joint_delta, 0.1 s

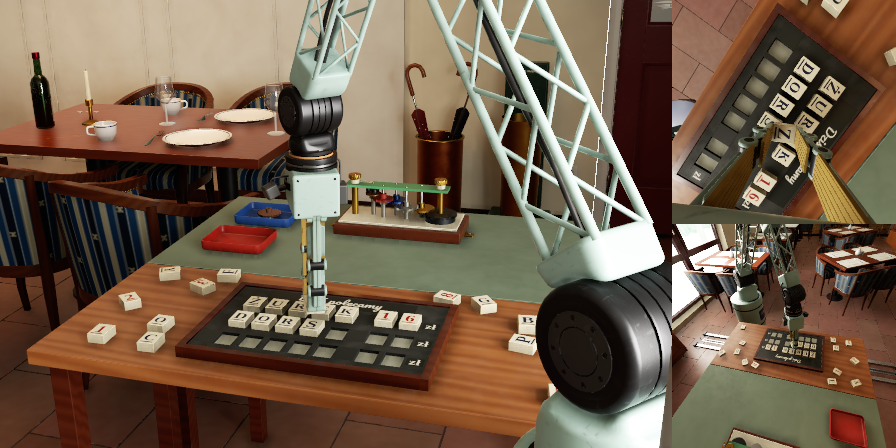R joints 41 33 116 0 29 112, 541 -450 79, 2 -2 -100, 45 -89 3, 43. Torso joints 12. Base. Camera 79 854 690, 29 -90 -33, -95 -30 -2

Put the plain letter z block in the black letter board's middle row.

R505484542496486674491
